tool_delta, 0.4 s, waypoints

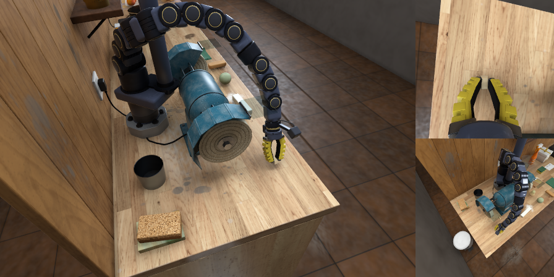R 169 585 508, 7 90 -42, -95 -7 -31, 11. Camera 630, -5 70 72, 100 7 0

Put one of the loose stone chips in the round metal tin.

R560481437497493513499
